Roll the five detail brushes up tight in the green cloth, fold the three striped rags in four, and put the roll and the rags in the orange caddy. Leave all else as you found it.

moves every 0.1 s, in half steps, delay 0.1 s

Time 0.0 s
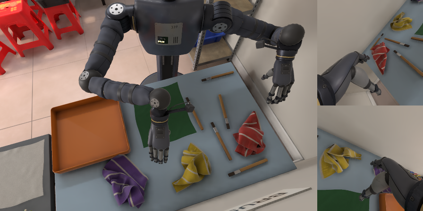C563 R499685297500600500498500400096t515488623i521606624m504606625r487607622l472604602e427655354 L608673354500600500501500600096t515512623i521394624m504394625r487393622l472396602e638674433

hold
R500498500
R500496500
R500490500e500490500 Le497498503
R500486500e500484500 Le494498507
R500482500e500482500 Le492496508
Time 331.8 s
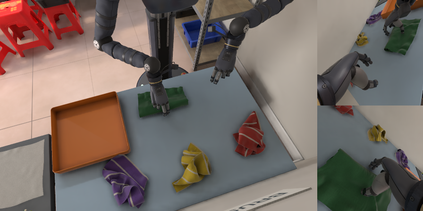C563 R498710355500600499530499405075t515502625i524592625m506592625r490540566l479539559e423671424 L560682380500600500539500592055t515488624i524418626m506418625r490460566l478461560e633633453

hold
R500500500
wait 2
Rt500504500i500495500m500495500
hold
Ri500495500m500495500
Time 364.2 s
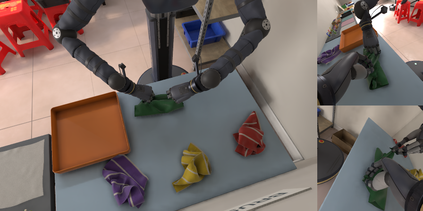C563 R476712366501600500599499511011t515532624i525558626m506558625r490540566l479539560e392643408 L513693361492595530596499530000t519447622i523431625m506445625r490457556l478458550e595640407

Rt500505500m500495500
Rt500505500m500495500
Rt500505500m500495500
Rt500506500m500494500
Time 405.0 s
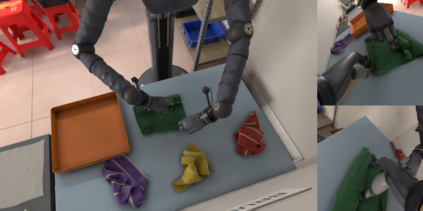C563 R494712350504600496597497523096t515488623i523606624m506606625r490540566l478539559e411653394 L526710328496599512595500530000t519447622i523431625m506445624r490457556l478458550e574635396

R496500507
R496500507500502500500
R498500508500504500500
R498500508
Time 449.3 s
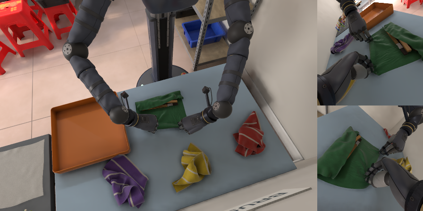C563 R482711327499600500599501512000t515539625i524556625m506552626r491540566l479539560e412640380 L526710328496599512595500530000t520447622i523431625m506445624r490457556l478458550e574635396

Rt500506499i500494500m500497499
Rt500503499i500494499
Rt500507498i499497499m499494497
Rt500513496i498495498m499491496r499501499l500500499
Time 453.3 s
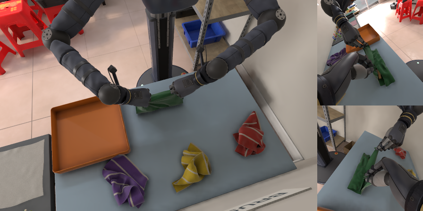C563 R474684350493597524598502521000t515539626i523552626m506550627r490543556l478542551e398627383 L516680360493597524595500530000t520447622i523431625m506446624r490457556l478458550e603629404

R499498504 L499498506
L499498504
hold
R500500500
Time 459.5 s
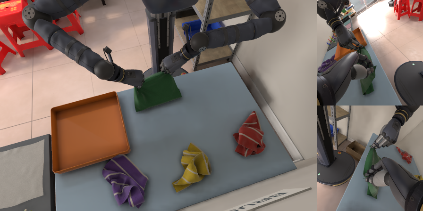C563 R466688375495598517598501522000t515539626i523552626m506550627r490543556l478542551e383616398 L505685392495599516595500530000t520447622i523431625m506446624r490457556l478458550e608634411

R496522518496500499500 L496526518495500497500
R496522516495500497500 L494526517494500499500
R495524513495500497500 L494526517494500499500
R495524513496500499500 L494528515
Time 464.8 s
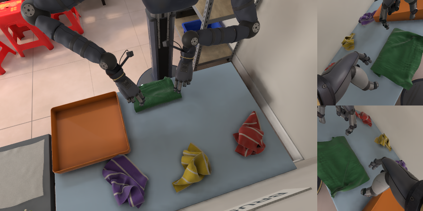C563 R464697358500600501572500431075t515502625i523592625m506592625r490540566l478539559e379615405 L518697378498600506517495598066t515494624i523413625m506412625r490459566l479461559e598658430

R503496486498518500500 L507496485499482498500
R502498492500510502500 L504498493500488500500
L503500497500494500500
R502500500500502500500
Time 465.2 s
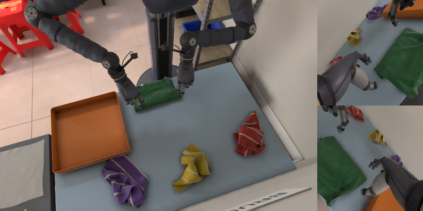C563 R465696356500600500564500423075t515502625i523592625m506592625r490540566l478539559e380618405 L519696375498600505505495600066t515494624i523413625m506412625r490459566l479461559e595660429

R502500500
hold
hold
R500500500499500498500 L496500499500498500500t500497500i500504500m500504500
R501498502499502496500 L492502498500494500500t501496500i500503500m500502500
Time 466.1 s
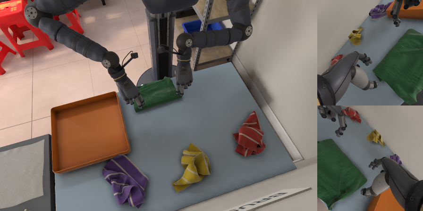C563 R465696356505600499560497420075t515502625i523592625m506592625r490540566l478539559e380618406 L516698374498600504497496600059t515490624i523416625m506416625r490459566l479461559e590662429

R503498503499510487500 L478512489498480500500t500501500
R505498505498510489500 L478512489496480499500
R505498505496510489500 L479512491497480497500
R505498503499512487500 L481514492497482497500
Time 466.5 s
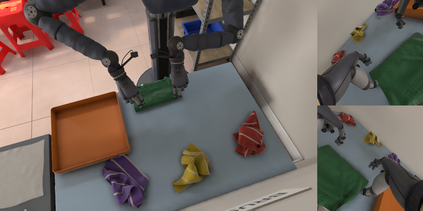C563 R467695357513599497553491416075t515502625i523592625m506592625r490540566l478539559e379618408 L512700371499600502482498598058t515490624i523416625m506416625r490459566l479461559e581664427

R505498503499512487500 L485516494498486500500
R503498503499510487500 L491516496498490500500
R503500503501510488500 L497516497498494500500
R503500503500512490500e498504508 L498518500
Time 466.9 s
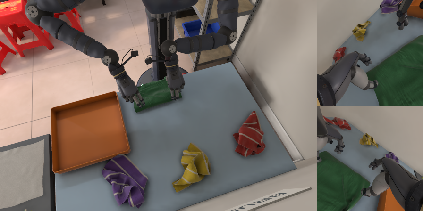C563 R468695357522597495544485412075t515502625i523592625m506592625r490540566l478539559e378619411 L509703370500600500471500596058t515490624i523416625m506416625r490459566l479461559e575666427

R503500503500512490500 L498518501500498500500
R503502503501512488500 L498518500498498500500
R503502503499512487500 L498518500498498500500
R503500503499510487500 L500518500t500496500i501504500m500504500
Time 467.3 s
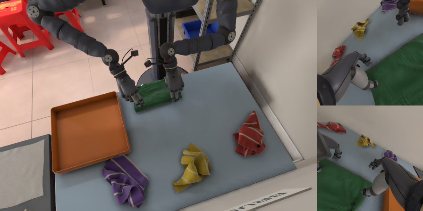C563 R469695358530595493535482408075t515502625i523592625m506592625r490540566l478539559e378621413 L508707370501600499469501595058t515490624i523416625m506416625r490459566l479461559e574667429

R503500503500508490500 L500516500500498500500t500488500i501512500m500512500
R502500500500508492500 L500512500t500488500i500512500m500512500
Lt500489500i500512500m500512500
R500500500500502498500 L500504500t501500500i500506500m500504500
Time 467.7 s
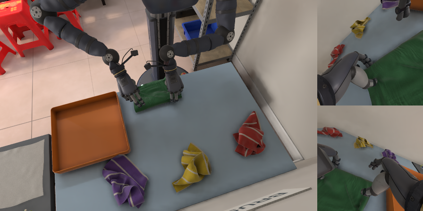C563 R470695358537592490527479406075t515502625i523592625m506592625r490540566l478539559e378624417 L508711370501600499468501595043t515483625i524425625m506426625r490459566l479461559e573667430

R500500500 Lt501494499i499503499m500502499
L500504500500500500500t501488498i499505499m500505498r500500497l500500497
Lt501486498i499505499
Lr500500497l501500497
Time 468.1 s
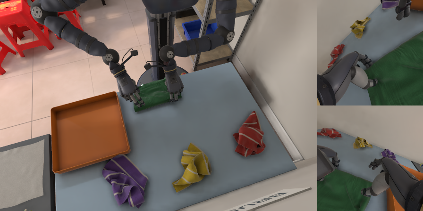C563 R470695358538592490526479406075t515502625i523592625m506592625r490540566l478539559e378624417 L508711369501600499468501595043t515485625i524426625m506428625r490460565l479461559e573667430

Lr500500497l501499498
L502502500l501499498
Lr500500497l500500498
Lr500499497l500500498
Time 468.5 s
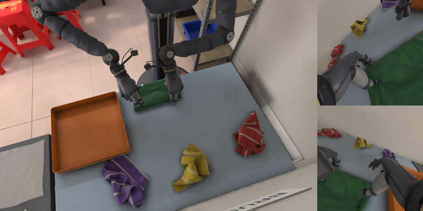C563 R470695358538592490526479406075t515502625i523592625m506592625r490540566l478539559e378624417 L508711370501600499468502595042t515484624i524426625m506428625r490460561l479460555e573667430

Ll500500498
Lr500499497l500499498
Ll500499498
Lr500499498
Ll500499499
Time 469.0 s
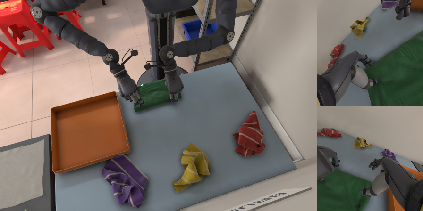C563 R470695358538592490526479406075t515502625i523592625m506592625r490540566l478539559e378624417 L508711370501600499468501595042t515484624i524426625m506428625r490459557l478459552e573667430

Lr500499499
Lr500499499
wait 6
Lt501489499i499505499m500504499r499500501
Lt501494499i500501499m500499499r500501504l501501503
L500502500500498500500t500499500i500497500m500495500r500502508l501502507
Lt500502500i500496500m500493500r500501506l500502505
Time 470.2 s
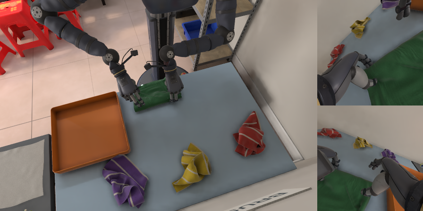C563 R470695358538592490526479406075t515502625i523592625m506592625r490540566l478539559e378624417 L508711370501600499467501595042t515483624i524425625m507427625r490458558l478459553e573667430

L502502500i500496500m500494500
L502502500m500497500r500500502l500500502e503496497
L500502502i500499500r500500502e503496497
L500504500r500500502
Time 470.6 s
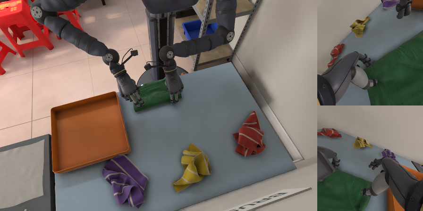C563 R470695358538592490526479406075t515502625i523592625m506592625r490540566l478539559e378624417 L508712370501600499467501594049t515485624i524421625m507421625r490459564l478461558e573667430

L500504500502500500500l501500501
L500504500t501495500i500504500m500504500r500501501
L500506500t500488500i500512500m500512500r500501501
Li500512500
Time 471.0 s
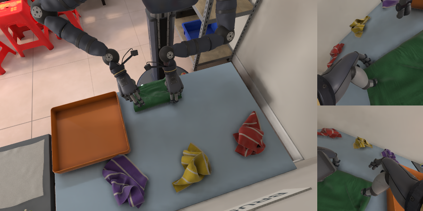C563 R470695358538592490526479406075t515502625i523592625m506592625r490540566l478539559e378624417 L508712370500600500467500594047t514485624i524423625m507423625r490459565l479461559e573667429

Lt501488500i500511500m500511500
Lt501494499i499503499m500502499
Lt501487498i499506498m499505498r500500498l500500498
Lt501484497i499507498m499507497r500500497
Ll501500497
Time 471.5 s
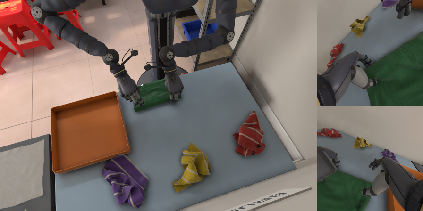C563 R470695358538592490526479406075t515502625i523592625m506592625r490540566l478539559e378624417 L508712370500600500467500594043t514484625i524426626m506427626r490460565l479461558e573667429

Lm500507498r500500497
Li499507499r500500497l501499498
Ll500500498
Lr500500497l500500498
Ll500500498
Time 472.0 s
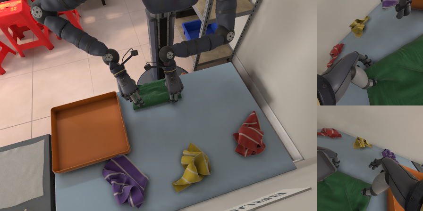C563 R470695358538592490526479406075t515502625i523592625m506592625r490540566l478539559e378624417 L508712370500600500467500594042t513484625i524427626m507427625r490460561l479460555e573667429

Lr500499497l500499498
Ll500499498
hold
Lr500499498l500499499
Ll500499499
Lr499499499
Lr499499499
Lr499498499
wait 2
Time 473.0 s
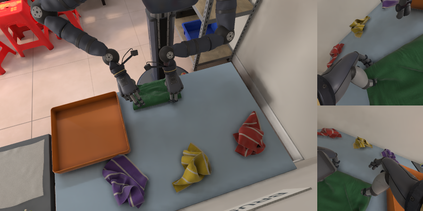C563 R470695358538592490526479406075t515502625i523592625m506592625r490540566l478539559e378624417 L508712370500600499467500594042t513484625i524427626m507427625r490457556l478458551e573667429

hold
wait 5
L502504500
L502502500502500500500
L502500500
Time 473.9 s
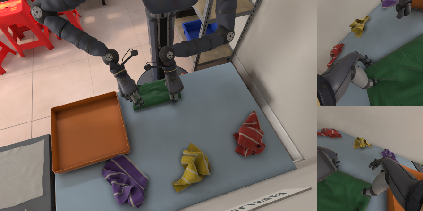C563 R470695358538592490526479406075t515502625i523592625m506592625r490540566l478539559e378624417 L508712370500600500467500594042t513484625i524427626m507427625r490457556l478458551e573667429

L500496500502500499500
L500494500502500499500
L500492498504500499500
L500490498t503485498
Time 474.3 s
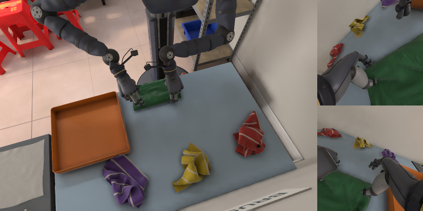C563 R470695358538592490526479406075t515502625i523592625m506592625r490540566l478539559e378624417 L508711370500600502467498594041t513484625i524427626m507427625r490457556l478458551e572667429

L500490498504500501500
L500490498506500501500t502488499i499505499m499505499
L500490498508500500500t501491499i500504499m499504499r500501502l501501501
L499490498508500500500r500501503l501501502
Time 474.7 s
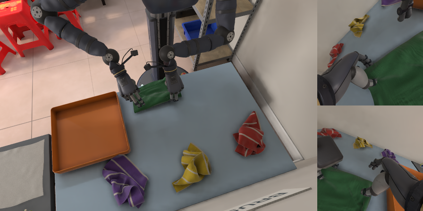C563 R470695358538592490526479406075t515502625i523592625m506592625r490540566l478539559e378624417 L508709369500600506467494594041t514484625i524427626m506428625r490457556l478458551e572666428

L499490498508498500500m500504499
L499490498510498500500r500501502l500501502
L500490498510500500500t501498500
L500490498510500500500t500498500i500501500m500501500
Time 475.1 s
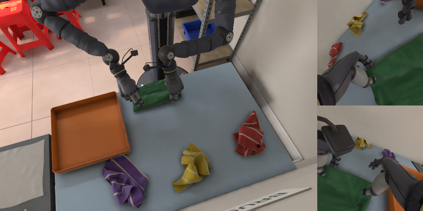C563 R470695358538592490526479406075t515502625i523592625m506592625r490540566l478539559e378624417 L508707369500599513466488593029t515475624i524431625m506432624r490458559l478460553e570666426

L500490498510500500500t500497500i500502500m500502500
L499490496510500502500t500496499i499503500m500502500
L499492496508500502500t500497501i500503501m500503501r500501507l501501506
Lt500501501i500500501m500500501
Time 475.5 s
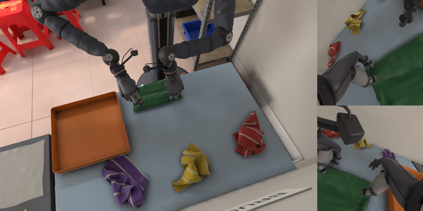C563 R470695358538592490526479406075t515502625i523592625m506592625r490540566l478539559e378624417 L507705369499598520466481592023t515472623i523434625m506433625r490459559l478460554e569665424

Lt500498500i501500500m500501500r500501505l501500504
Rt500501500i500499500m500498500 Lt500499500i500501500m500501500r500500502l500500501
Rt500503500 L502498500t500502500i500498500m500498500
R498500500501500502500t500501500m500499500 L501496502498500501500t500514501i500487501m500487501
R494500499503500507500 L503492503496500501500t500523500i500478500m500477500
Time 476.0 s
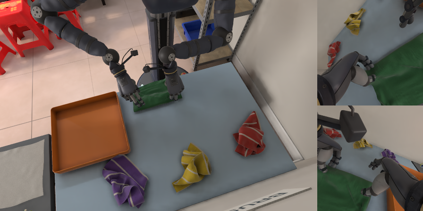C563 R470695358538592490526479406073t515503625i523591625m506591625r490540566l478539559e378624417 L508704369499598521467480592022t515471624i524434625m506435625r490460566l479461559e568664423

R492500498502500509500 L507490506495500503500t500522500i500479500m500479500
R492502498502500509500 L509488506495500503500m500487499
R492502498504500509500 L507486506493500503500
R493500496504500509500 L509486506493500503500
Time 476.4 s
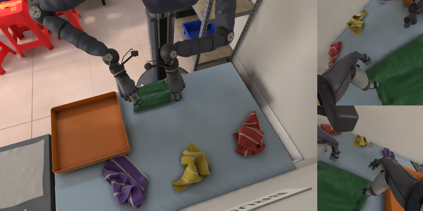C563 R468695358533594491527482405072t515503625i523591625m506591625r490540566l478539559e378622415 L509702370497598518467482593068t515494625i524411626m506411625r490460566l478461559e571665425

R493502496504500509500 L509490506493500503500
R494504499504500511500 L511494507493500503500
R496504499504500511500 L513496507493502503500
R499504498504500509500 L513498507494502501500
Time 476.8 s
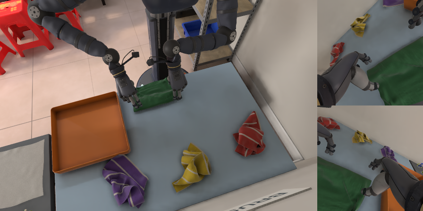C563 R466696357526596494528487405072t515503625i523591625m506591625r490540566l478539559e379621413 L510700371496599512467487594072t515497624i524410626m506410625r490460566l478461559e574665427

R496506499504500509500 L513500507494502501500
R496508499504500509500 L513500507494502501500
R497506497502500509500 L513500507492502500500
R496506499504500509500 L515500507491500502500
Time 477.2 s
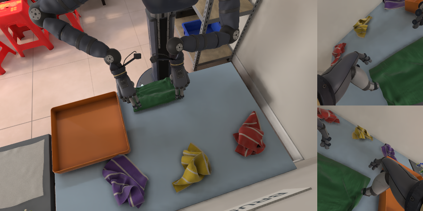C563 R465697357519598497529492405072t515503625i523591625m506591625r490540566l478539559e379623411 L513700372495600508469491595072t515497624i524410626m506410625r490460566l478461559e578666429

R498506500504498509500 L515500507493500503500
R499506498504498509500 L513500505494502501500
R497506497504500509500 L513500507494502501500
R496506499502500509500 L513500507494500501500
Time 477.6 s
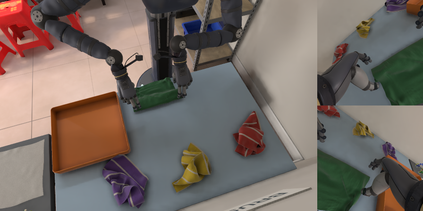C563 R465699357512599500530497405072t515503625i523591625m506591625r490540566l478539559e381625410 L516700373494600502470496595072t515497624i524410626m506410625r490460566l478461559e583666432

R498504500503500507500 L509500506496500501500
R498502500501500504500 L505502503498502501500
L504500501
R500502500
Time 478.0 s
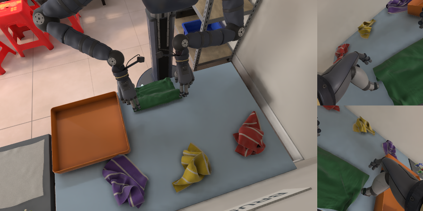C563 R464700357507600502530500405072t515503625i523591625m506591625r490540566l478539559e382626409 L518700374493600498470499595072t515497624i524410626m506410625r490460566l478461559e586667435

hold
hold
R500502498t500501500i500499500m500498500 L500502500500498500500t500499500m500502500
R500504498500500502500t500503500 L498506500500496498500t500497500
